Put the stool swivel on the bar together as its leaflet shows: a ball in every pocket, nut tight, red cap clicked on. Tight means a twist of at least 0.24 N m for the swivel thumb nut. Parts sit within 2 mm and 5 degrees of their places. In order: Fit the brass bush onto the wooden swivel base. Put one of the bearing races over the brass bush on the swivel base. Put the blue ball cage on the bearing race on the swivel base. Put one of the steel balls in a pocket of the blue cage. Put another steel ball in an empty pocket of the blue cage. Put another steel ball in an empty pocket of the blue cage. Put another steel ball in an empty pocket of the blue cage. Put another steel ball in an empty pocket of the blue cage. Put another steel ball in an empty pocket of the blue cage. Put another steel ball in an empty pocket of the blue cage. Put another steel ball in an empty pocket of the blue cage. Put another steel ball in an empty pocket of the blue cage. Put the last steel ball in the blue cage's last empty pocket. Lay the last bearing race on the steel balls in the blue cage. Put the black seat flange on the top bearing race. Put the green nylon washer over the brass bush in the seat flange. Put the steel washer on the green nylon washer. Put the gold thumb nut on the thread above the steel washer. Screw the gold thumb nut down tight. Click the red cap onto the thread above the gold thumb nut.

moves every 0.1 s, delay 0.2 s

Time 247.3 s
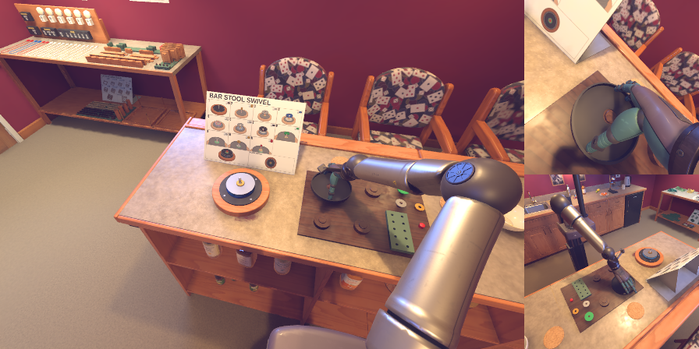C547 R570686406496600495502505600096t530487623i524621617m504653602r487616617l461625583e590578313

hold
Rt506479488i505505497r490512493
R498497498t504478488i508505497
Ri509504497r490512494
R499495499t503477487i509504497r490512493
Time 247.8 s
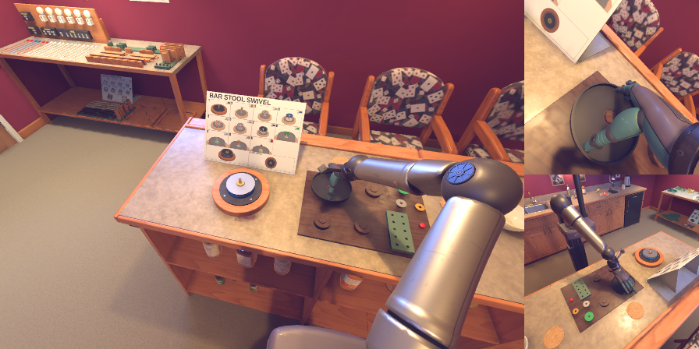C547 R571686406495600495502505600096t534487622i521621617m504653602r488616616l461625583e590578312

R500494499r490512493
Rt505477487i503505497r490512493
R500494499
R500495499
hold
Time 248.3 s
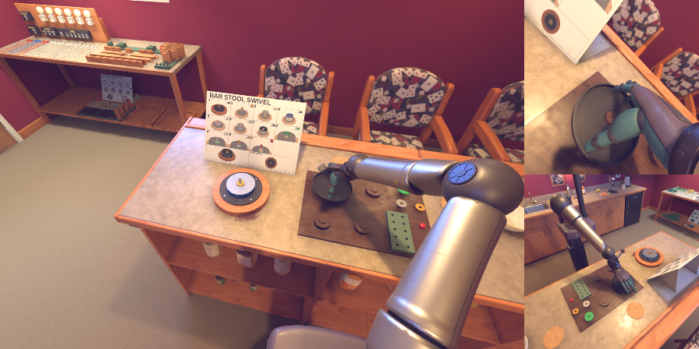C547 R570685405495600495502506600096t532487622i528618618m504653602r484615617l461625583e590578312

hold
hold
hold
R500500499
R500502499
R500504499
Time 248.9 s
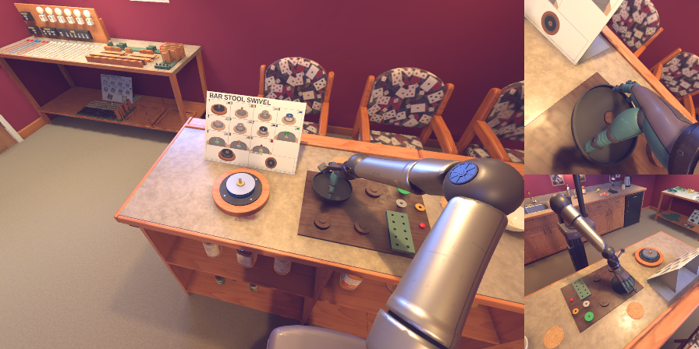C547 R570684406495600495502505600096t532487622i528617618m504653602r482615617l461625583e590577312

R500505499
R500506499
R500506499
Rt502480490i492507495r505513493
Ri492506496r508513493
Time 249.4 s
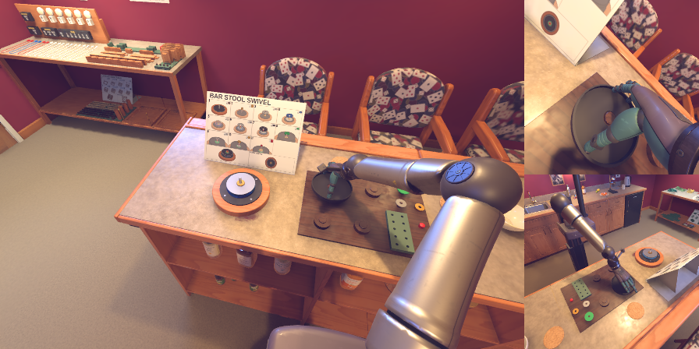C547 R570685407496600496502504600096t533486622i528617619m504653602r482614617l461625583e590577313

R500504498i492507495r508513493
R498501498t505481489i494510493r504513493
R498499498t507482489i498512492r497513494
R498498498t509481489i503512493r490512494
R499497498
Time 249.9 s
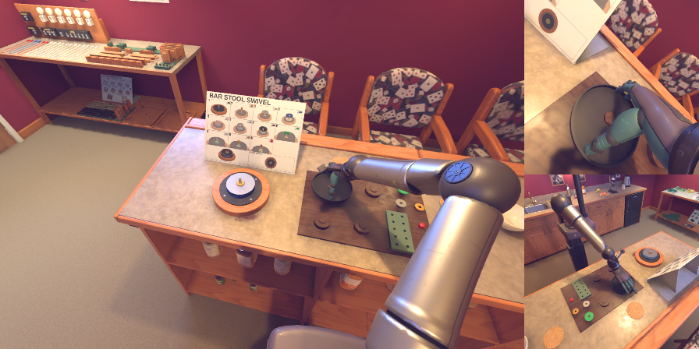C547 R571686407496600496502504600096t531484621i520619617m504653602r491616616l461625583e589578313

R499496498t503479489i510511493r490512494
R499495498t503478489i510511493r490512493
R500494499t505479489
R500495499t508479488i510511492r490512493
Rt510479488i510511492
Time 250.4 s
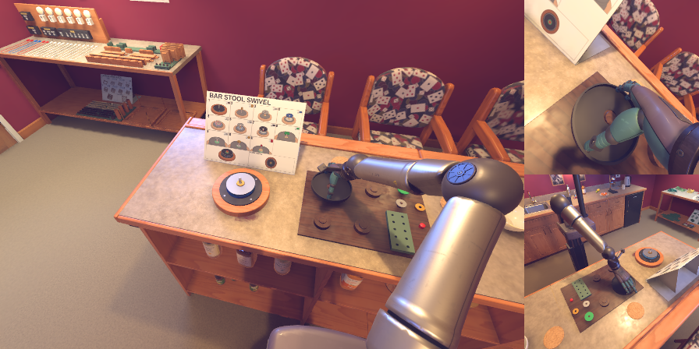C547 R570685406495600495502505600096t533488622i522622615m504653602r488618615l461625583e590578312

R499497499t510478487i510511493r490511493
hold
hold
hold
R499500499
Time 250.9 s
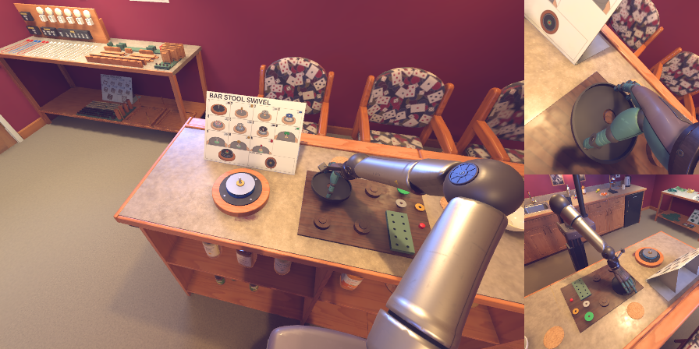C547 R571685406495600494502506600096t537490623i526621616m504653602r486619615l461625583e591578312

R500503498
hold
R500503498
hold
hold
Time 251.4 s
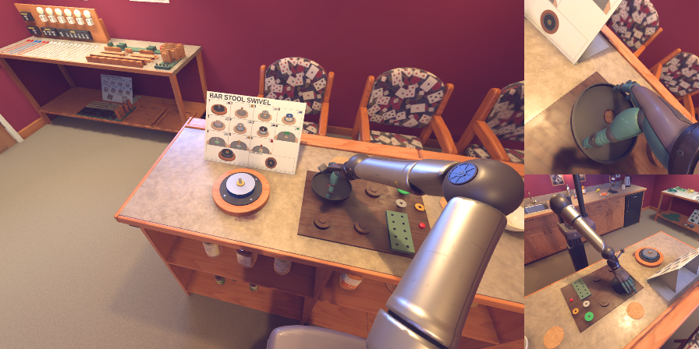C547 R571685406496600495502505600096t538490623i528621617m504653602r486619614l461625583e591578312

Rt500499499i492495503r501495504
Rt498498499
Rt496498499
Rt502499499
Rt504499499i498499501
Ri497498501r500498502
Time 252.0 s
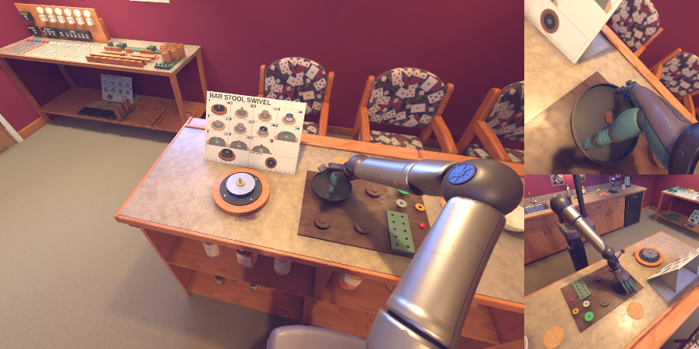C547 R571686406496600495502505600096t536490622i520617619m504653602r487615618l461625583e591578312

Rt501499499i496497501r501497502
hold
Ri497497501r501496502
Rt502500499i497497501
Rt502499499i497497501r500496503
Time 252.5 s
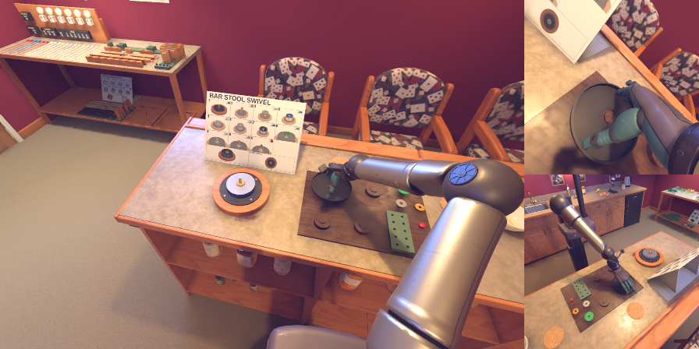C547 R571686406495600495502505600096t538490621i516614620m504653602r487614619l461625583e591578312

Rt502497499i497498501
hold
R499500498t500497500i498497501r501496502
R499493498t498497500r501496502
R499486498t497497500r501496502e501495496
